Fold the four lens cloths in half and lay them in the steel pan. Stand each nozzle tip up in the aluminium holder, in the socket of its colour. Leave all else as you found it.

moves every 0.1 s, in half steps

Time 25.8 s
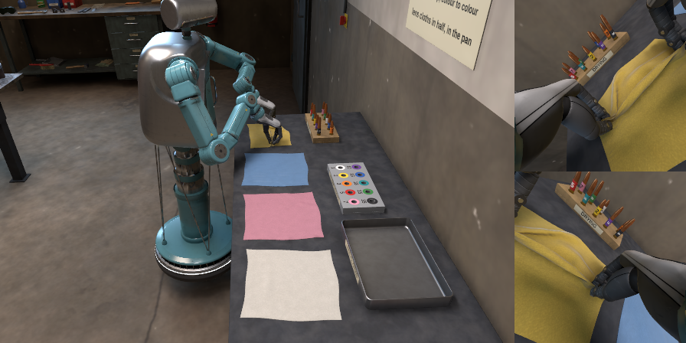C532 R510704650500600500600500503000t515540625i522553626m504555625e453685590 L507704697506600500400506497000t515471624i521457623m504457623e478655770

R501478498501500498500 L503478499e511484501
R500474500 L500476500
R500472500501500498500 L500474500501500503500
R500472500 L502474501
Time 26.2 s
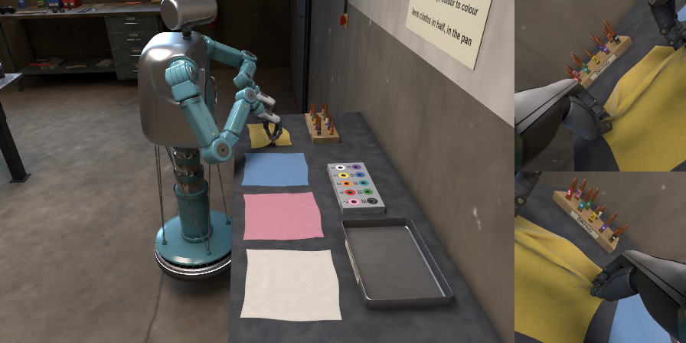C532 R510699650501600500600499503000t515541625i522553626m504554624e456685590 L507699697505600500400505497000t515471624i521457623m504457623e480652770

R500474500499500497500 L503472499
R500474500 L501472498
R500474500 L500474500499500502500
R500474500 L502476501
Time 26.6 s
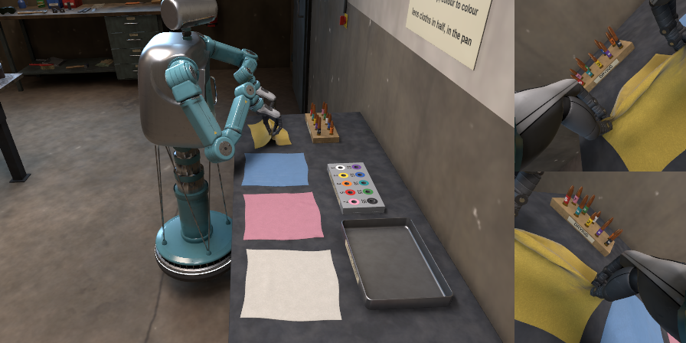C532 R510693650502600500600498503000t515541625i522553626m504554624e458684592 L507693697504600500400504497000t515471624i521457623m504457623e481650770

R500476500501500498500 L502476501501500503500
R501478498 L503480499
L501488498
R500496500
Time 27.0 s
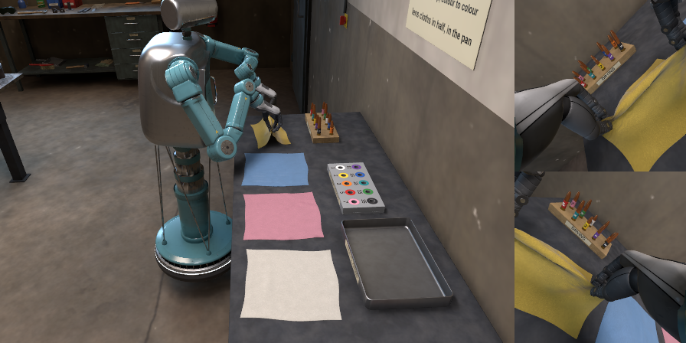C532 R510690650503600500600497503000t515541625i522553626m504554624e460683593 L508690697503600501400503497000t515471624i521457623m504457623e482648769

hold
L500500500
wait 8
R503488499499500497500 L506486501499500497500
R507474499500500496500 L511472501
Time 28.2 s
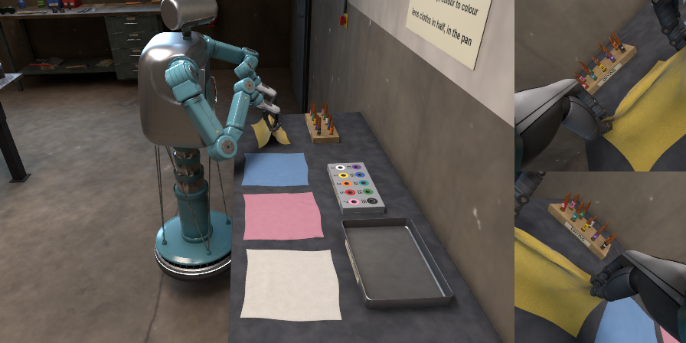C532 R510688650504600500600496503000t515541625i522553626m504554624e461683593 L509688697504600500400504497000t515471624i521457623m504457623e483648769

R509466500500500496500 L515466501500500496500e512476499
R509464500500500496500 L515464501500500496500
R511462501500500496500e530480503 L515462501500500496500
R513460500500500496500e546460482 L517462501500500496500
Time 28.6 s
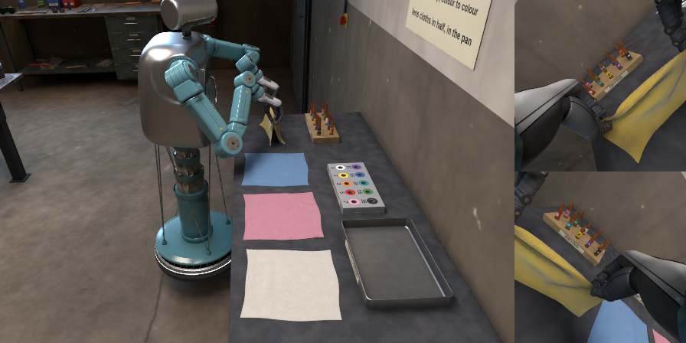C532 R513680650508600500600492503000t515541625i522553626m504554624e466680595 L512680697507600500400507497000t515471624i521457623m504457623e485643769

R521464499500500496500e548458478 L526464501501498494500
R527468499500500496500e537468491 L532468502
R529470500e530476501 L535468501500500496500
R528468502502500496500 L532470502
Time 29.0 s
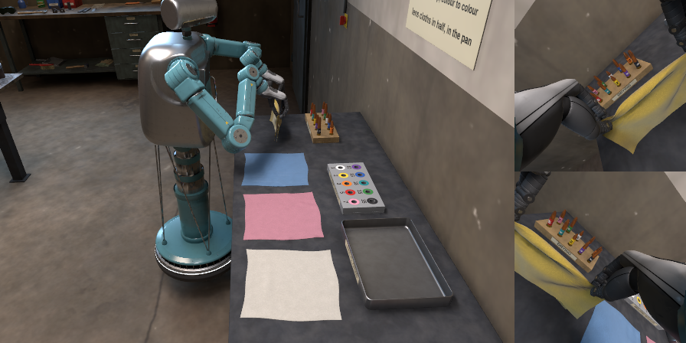C532 R518673650511599500599489503000t515541625i522553626m504554624e475673592 L519673697511599500401511497000t515471624i521457623m504457623e486638769

R528470502 L530472501500500496500
R526472501500500496500 L530472501
R524474500 L528474502502500496500
R522478501500500496500 L524476500
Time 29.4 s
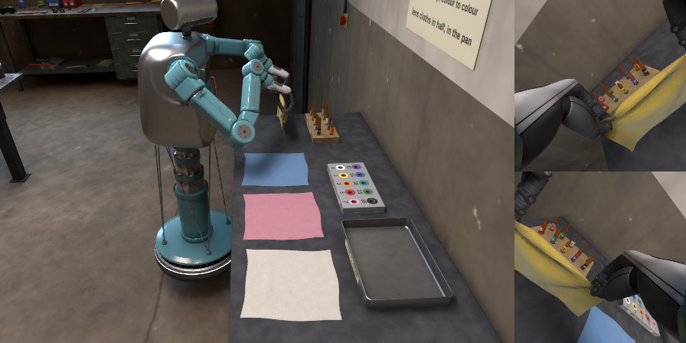C532 R524667650513599500599487503000t515541625i522553626m504554624e479669594 L525667698513599501401513497000t515471624i521457623m504457623e488635769

R513486501 L515486501499500497500
hold
hold
hold
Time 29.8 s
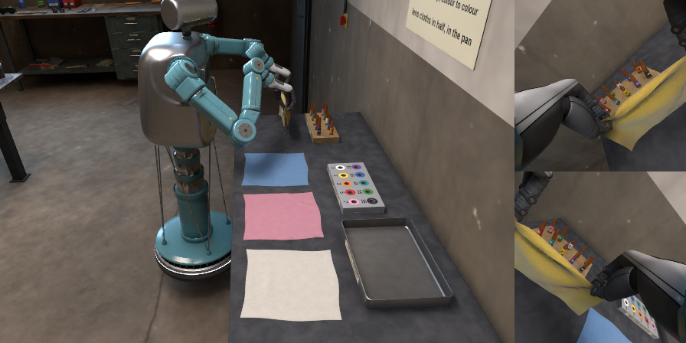C532 R525666650514599500599486503000t515541625i522553626m504554624e480668594 L526666698514599500401514496000t515471624i521457623m504457623e488634769

hold
hold
hold
hold
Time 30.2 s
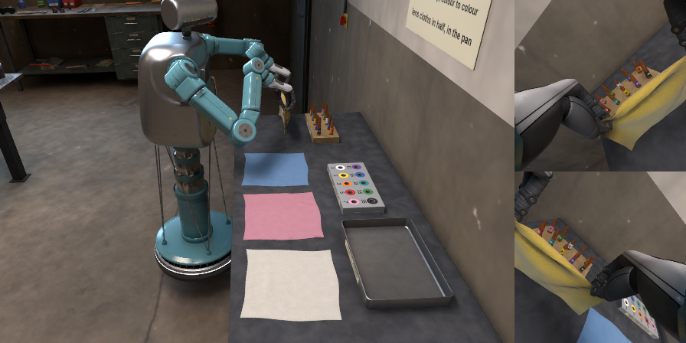C532 R525666650514599500599486503000t515541625i522553626m504554624e480668594 L526666698514599500401514496000t515471624i521457623m504457623e488634769

hold
hold
hold
hold
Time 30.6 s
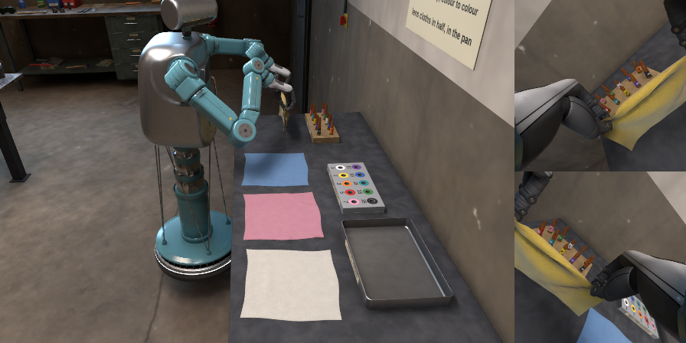C532 R525666650514599500599486503000t515541625i522553626m504554624e480668594 L526666698514599500401514496000t515471624i521457623m504457623e488634769

hold
hold
hold
hold
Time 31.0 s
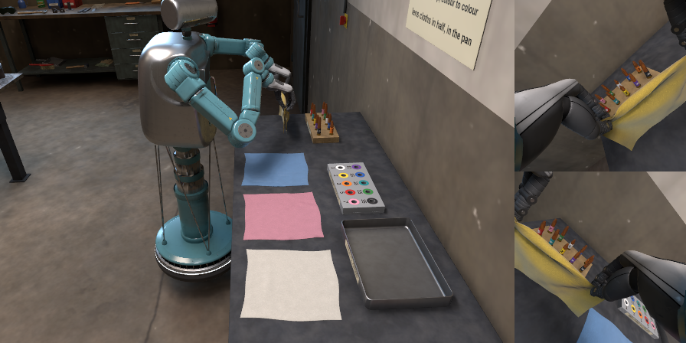C532 R525666650514599500599486503000t515541625i522553626m504554624e480668594 L526666698514599500401514496000t515471624i521457623m504457623e488634769

B500496500
B500490500
B500484500
B500479500
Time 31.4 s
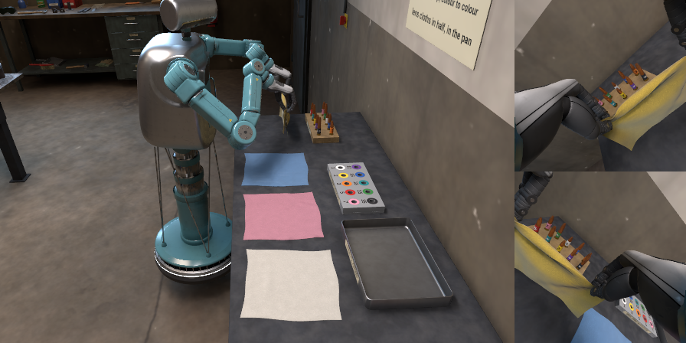C532 R525666645514599500599486503000t515541625i522553626m504554624e480668591 L526666693514599500401514496000t515471624i521457623m504457623e488634765

B500474500
B500469500
B501463500
B501459500
